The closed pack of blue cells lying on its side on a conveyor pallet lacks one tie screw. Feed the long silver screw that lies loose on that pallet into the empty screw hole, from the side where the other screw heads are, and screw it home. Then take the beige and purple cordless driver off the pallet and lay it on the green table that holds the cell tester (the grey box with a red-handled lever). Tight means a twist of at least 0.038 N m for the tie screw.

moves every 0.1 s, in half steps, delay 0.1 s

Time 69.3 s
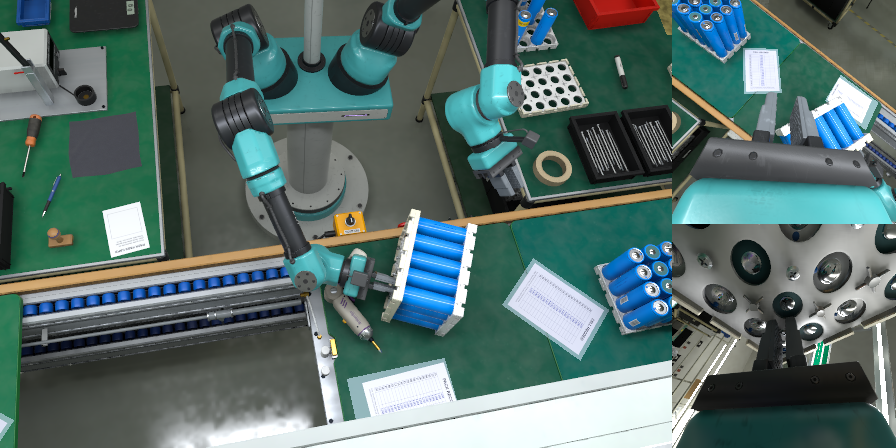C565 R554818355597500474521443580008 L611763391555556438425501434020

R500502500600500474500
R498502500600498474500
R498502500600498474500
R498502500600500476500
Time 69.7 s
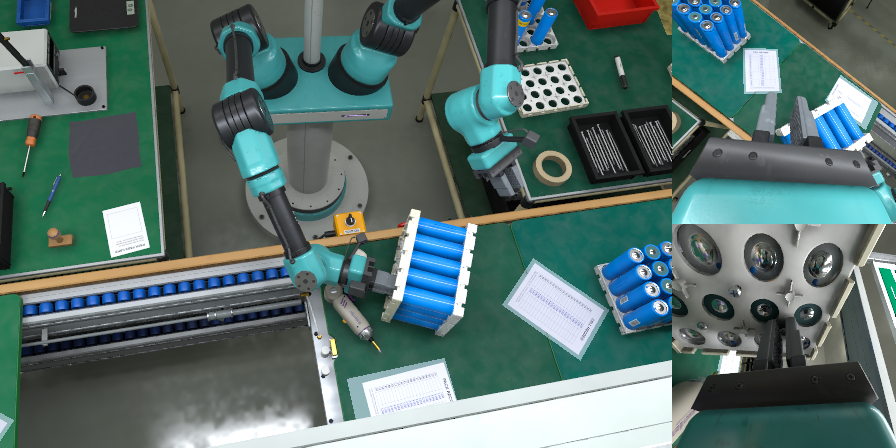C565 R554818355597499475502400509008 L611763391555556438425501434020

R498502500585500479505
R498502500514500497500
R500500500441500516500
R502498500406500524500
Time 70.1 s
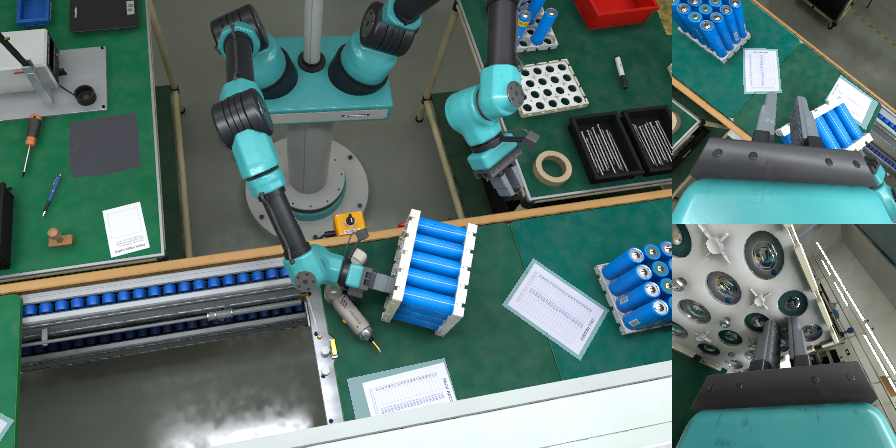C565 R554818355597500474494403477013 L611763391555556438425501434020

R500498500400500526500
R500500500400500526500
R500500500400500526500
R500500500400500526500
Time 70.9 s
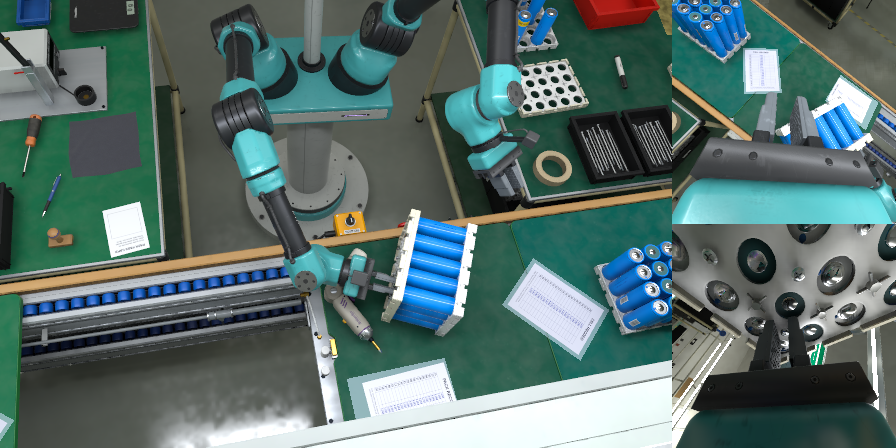C565 R554818355597500474524465591013 L611763391555556438425501434020

R500500500400500524500
R500500500398500526500
R500500500400502526500
R500500500402500526500
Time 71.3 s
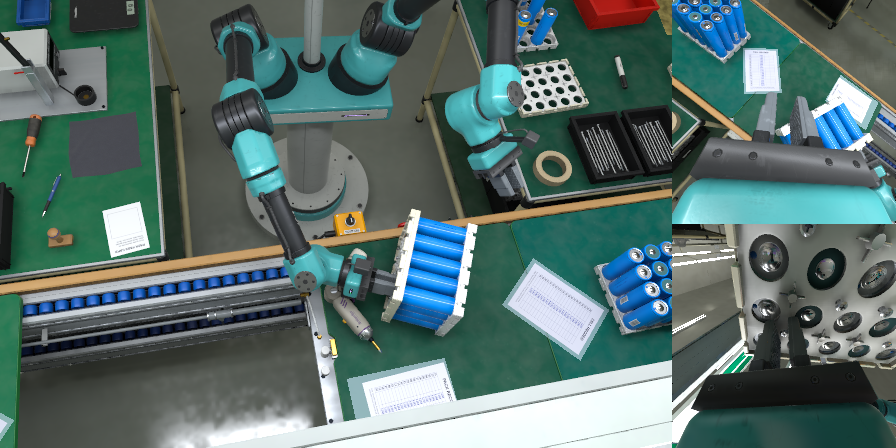C565 R554818355597500474522551583013 L611763391555556438425501434020

R500500500402500526500
R500500500400500526500
R500500500400500526500
R500500500400500526500
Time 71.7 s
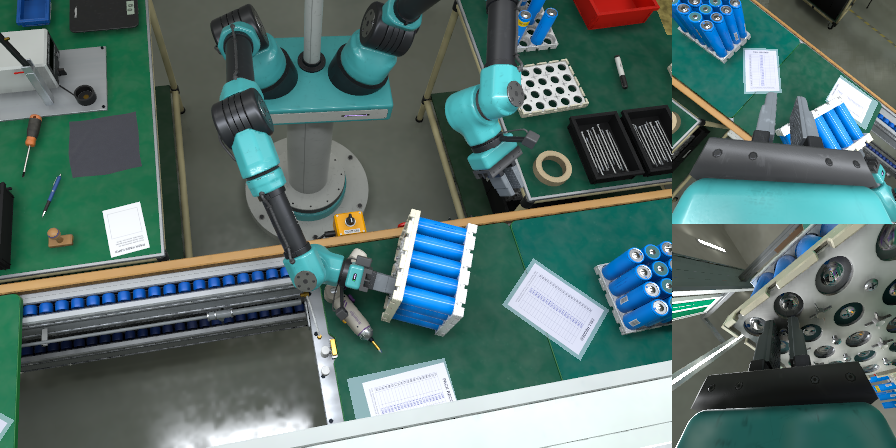C565 R554818355597500474509594534013 L611763391555556438425501434020

R500500500402500526500
R500500500400500526500
R500500500400500526500
R500500500406502524500
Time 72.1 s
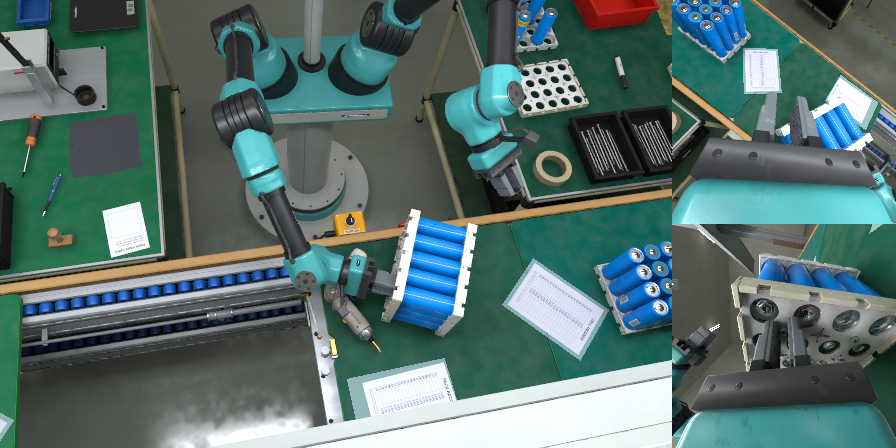C565 R554818355597500474490591461013 L611763391555556438425501434020

R500500500443500514500
R500500500480500505500
hold
hold
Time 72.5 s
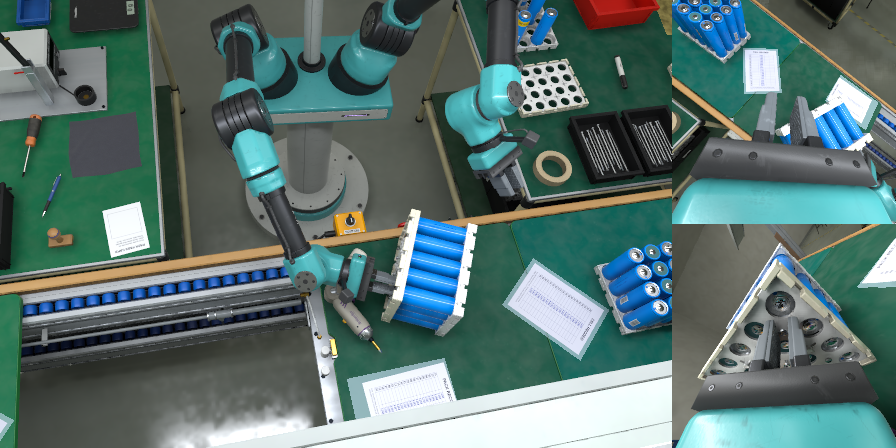C565 R554818355597500474480563425013 L611763391555556438425501434020

R500500500543500489486
R500500500583500479500
R500500500598498476500
R500502498598500474500
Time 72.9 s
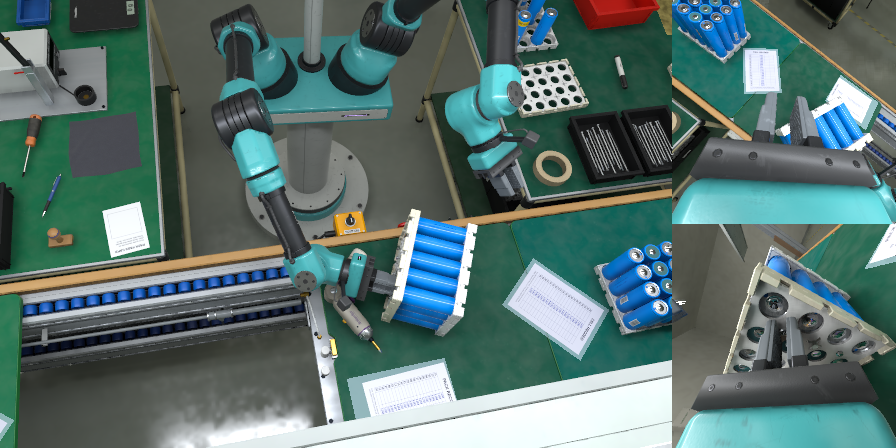C565 R554818355597500474486584448009 L611763391555556438425501434020

R500502498598500474500
R500502498600500474500
R500502498600500474500
R500502498600500474500
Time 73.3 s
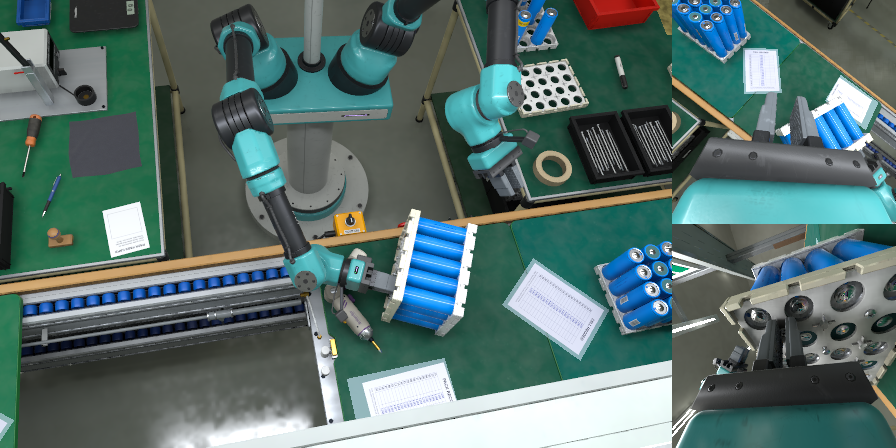C565 R554818355597500474505598519008 L611763391555556438425501434020

R500502498583500479500
R500502498555500485500
R500502500539500490500
R500502500533500492500
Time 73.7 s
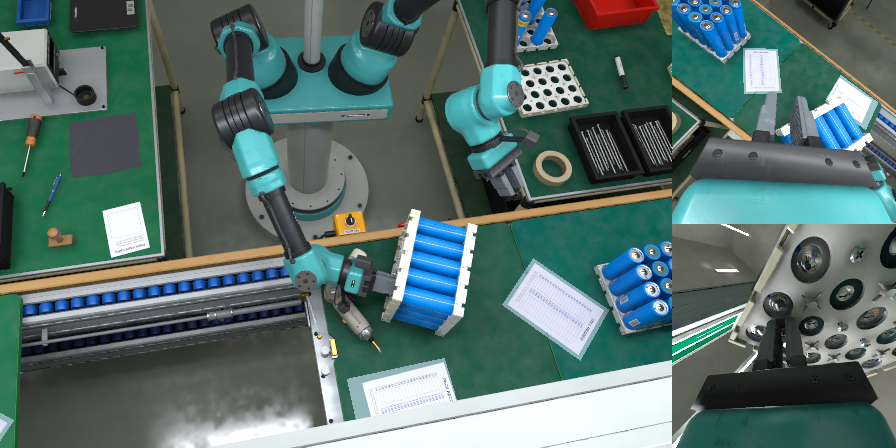C565 R554818355597500475519566573008 L611763391555556438425501434020

R500502500533500492500
R500502498535500492500
R500502498535500492500
R500502500533500492500
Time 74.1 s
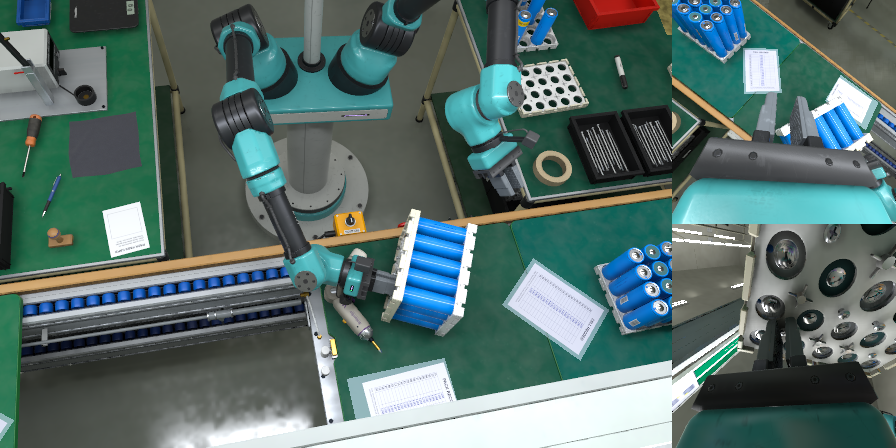C565 R554818355597500475523544587008 L611763391555556438425501434020

R500502500533502492500
R500502500533500492500
R500502500533500492500
R500502500533500492500
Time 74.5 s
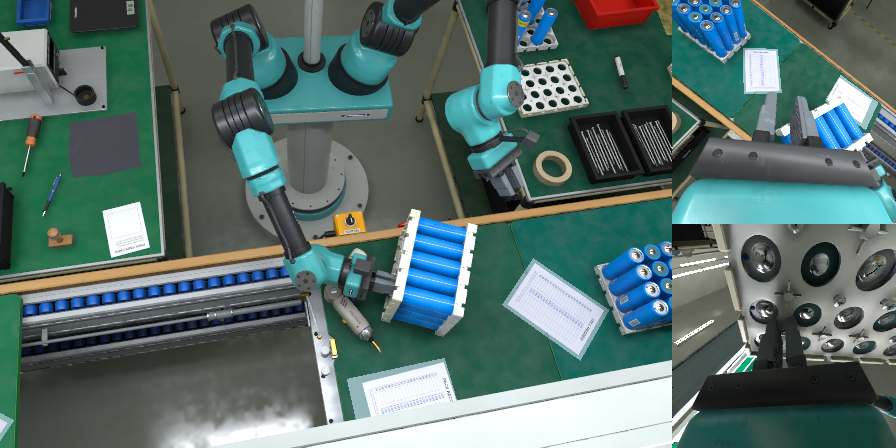C565 R554818355597500474525523594008 L611763391555556438425501434020

R500502500543500489500
R500502500567500482500
R500502500588500478500
R500502500596500476500
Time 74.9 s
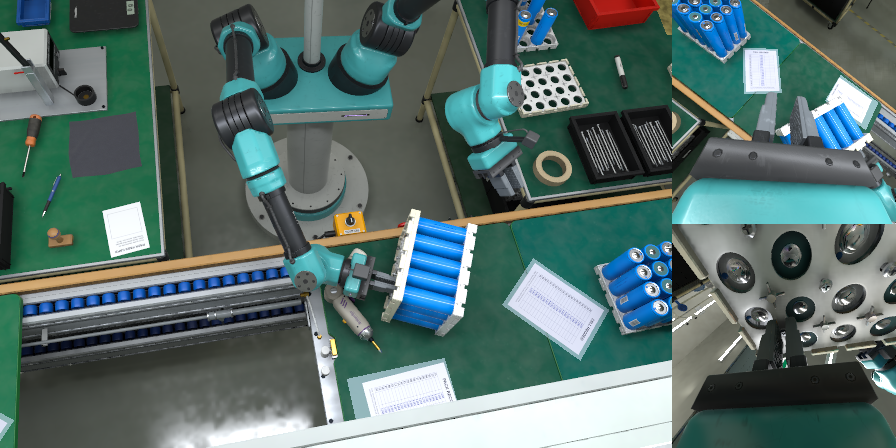C565 R554818355597500474525485595008 L611763391555556438425501434020

R500502500594500476500
R500502500573500481500
R498502500547500489500
R498502500535500492500
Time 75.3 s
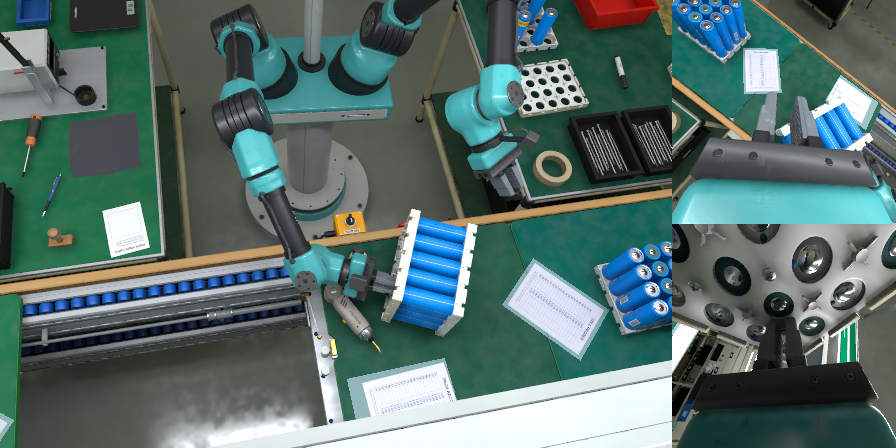C565 R554818355597500474517424563008 L611763391555556438425501434020

R500500500496500502500
hold
hold
hold
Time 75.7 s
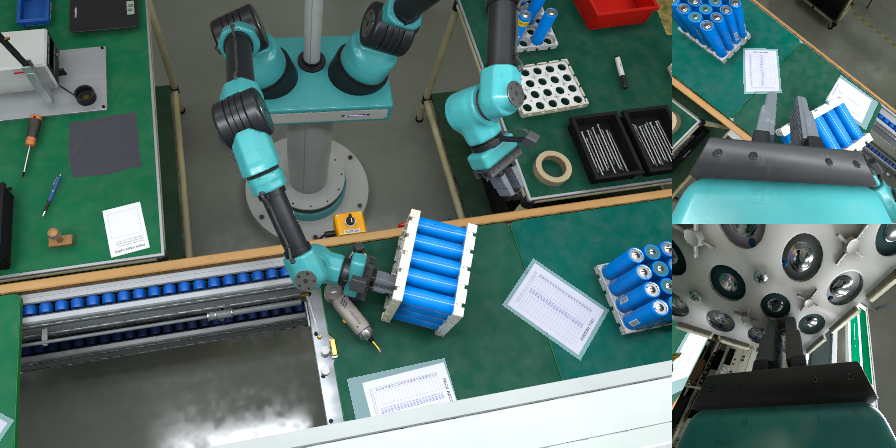C565 R554818355597500474517423561008 L611763391555556438425501434020

hold
R500500500527500492500
R500500500553498485500
R498500500563498482500
R498500500565500484500
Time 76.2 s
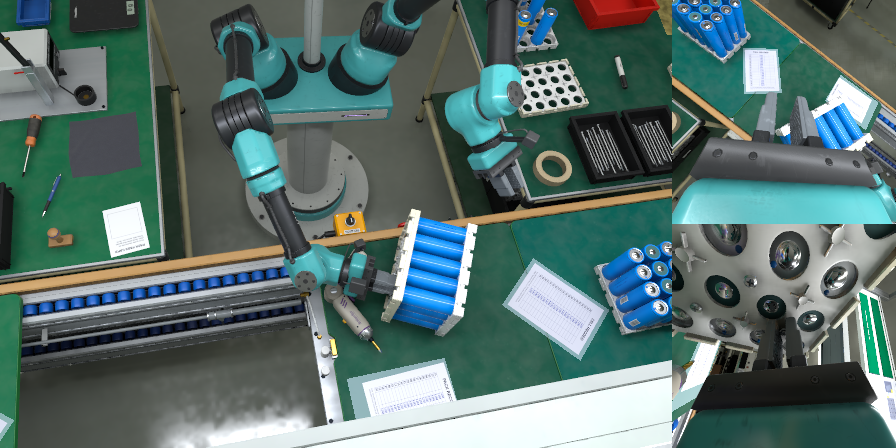C565 R554818355597500475512412546009 L611763391555556438425501434020

R500500500565500484500
R500500500561500484511
R500500500553500485500
R498500500541500491514
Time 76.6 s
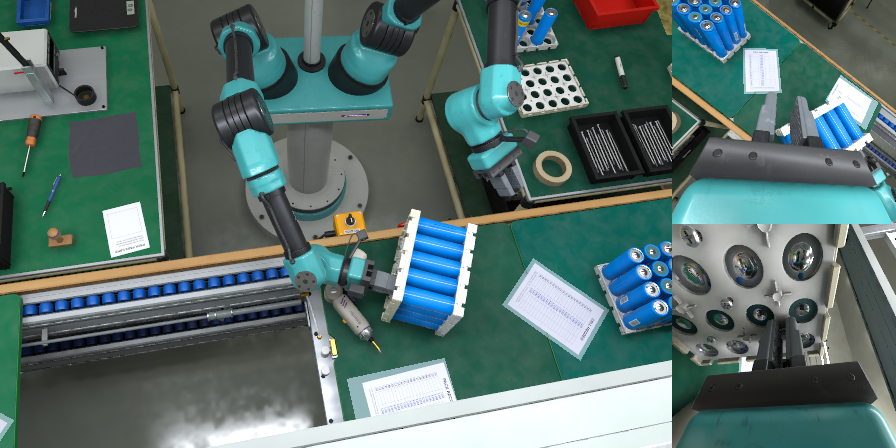C565 R554818355597499474498400495016 L611763391555556438425501434020

R492500501522498495500
R484500503
R472500506500500500500
R463500510
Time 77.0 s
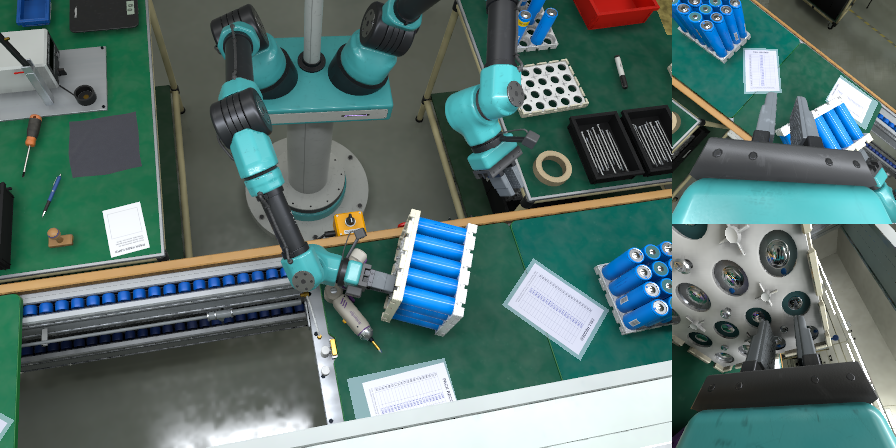C565 R552818355597500475495402480026 L611763391555556438425501434020

R467498508
R482500505
R492500503
R496500500
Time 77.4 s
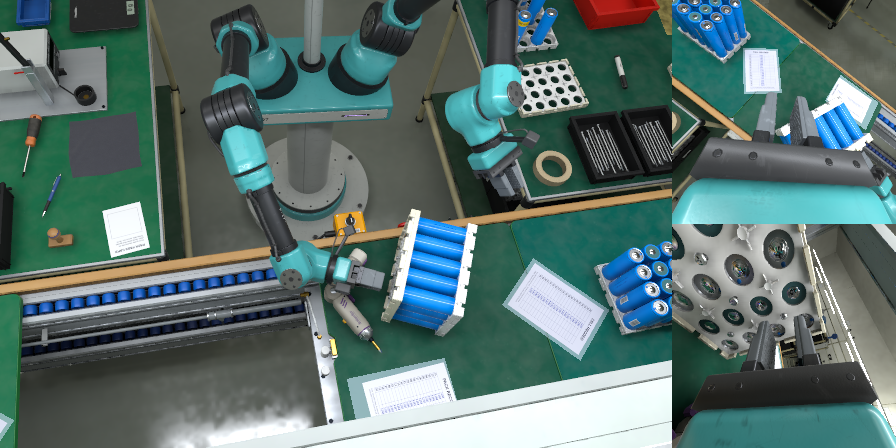C565 R546818357597500475494402480026 L611763391555556438425501434020

hold
hold
hold
R496500502492498505540
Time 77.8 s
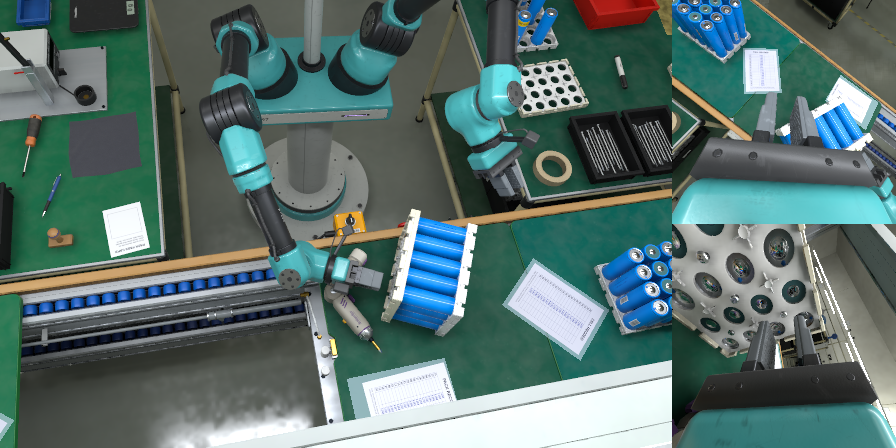C565 R546818357597500475495402480026 L611763391555556438425501434020

R492500503481492511500
R488498505469486520500
R485498509456482527500
R483500513450478531500
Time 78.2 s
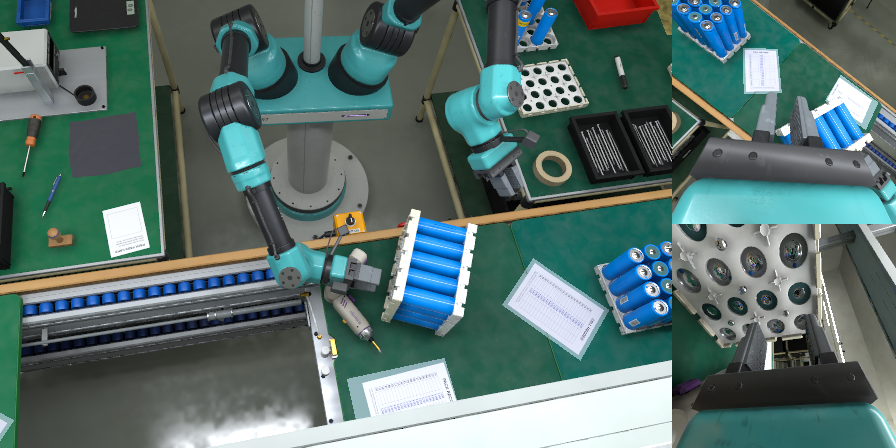C565 R544818358598507482507400499053 L611763391555556438425501434020

R485506515452476533500
R487508517454474531500
R489510517454472531500
R489512519454470531500
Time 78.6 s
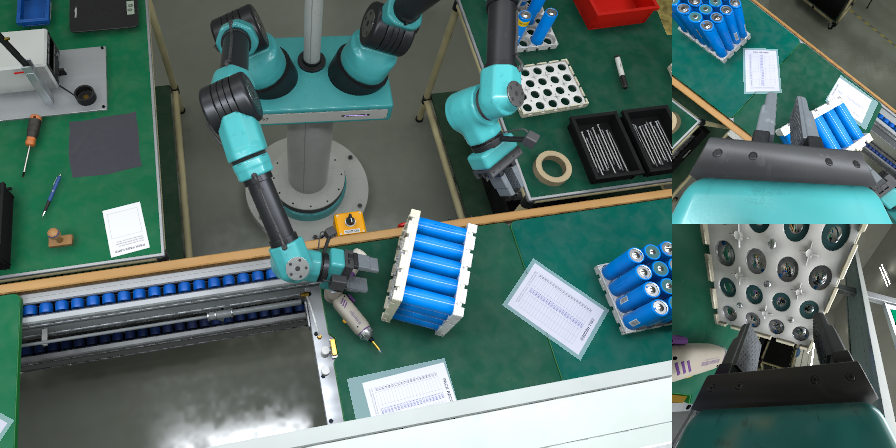C565 R540819361596526494526411537066 L611763391555556438425501434020

R489512519454470531500
R489512519456468531500
R489512519458466531500
R489514519458462531500
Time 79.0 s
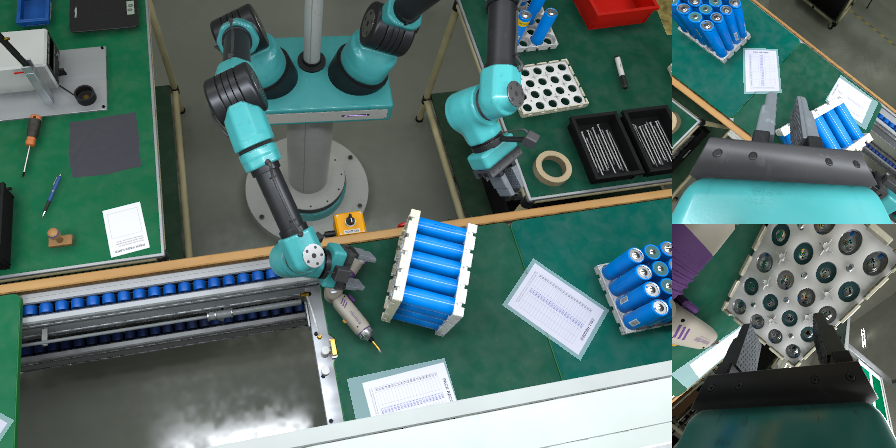C565 R537822366586550505530440574066 L611763391555556438425501434020

R491516517460462530500
R489516515460460530500
R489514515460458530500
R487512515464458530500
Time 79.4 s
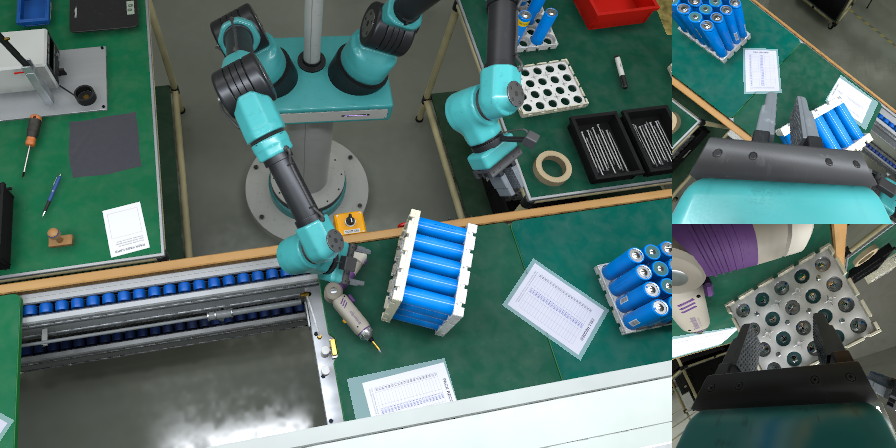C565 R535825369573568510517468593066 L611763391555556438425501434020

R487510515464456530500
R485512515466454528500
R487514517470452528500
R487514517472452530500
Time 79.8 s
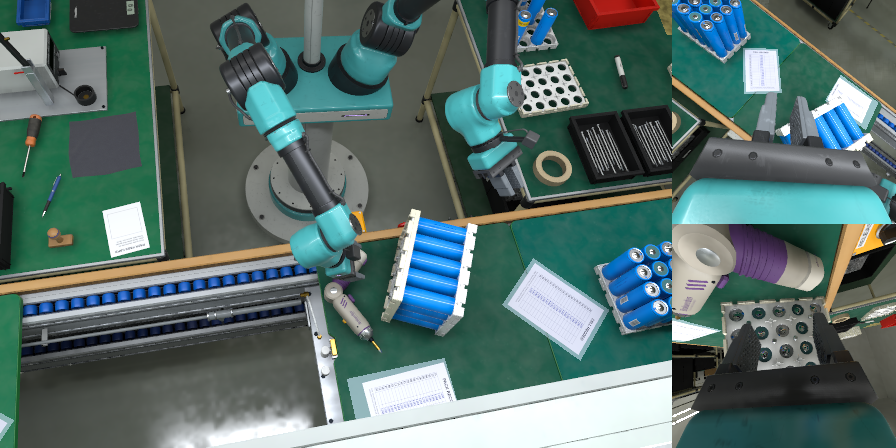C565 R532827372552584512487494599066 L611763391555556438425501434020

R489514517472452530500
R489514515474450528500
R489514513476448529500
R489514511478448529500
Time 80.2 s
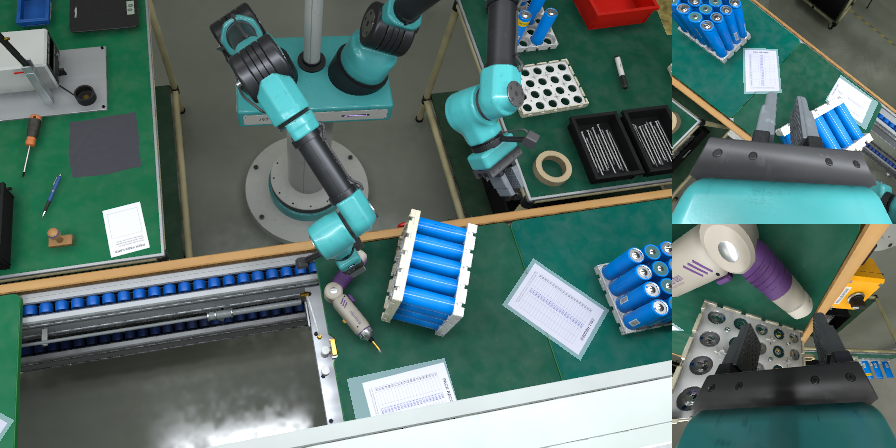C565 R529830376528596509451506587066 L611763391555556438425501434020

R491514509480450529500
R496514504484454527500
R500516500487460521500
R500518498491474513500
